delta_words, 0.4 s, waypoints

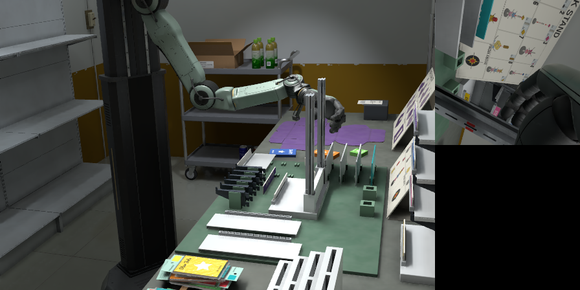R 315 485 1698, -28 27 -92, 96 5 -28, 46, tips 20 23 149, 27 89 150, 5 88 150, -17 89 145. Base. Camera 705, -1 30 95, 100 5 0

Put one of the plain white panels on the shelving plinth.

R right 10 up 5 away 32 open 1t500500500i500500500m500500500r500500500 B500500500
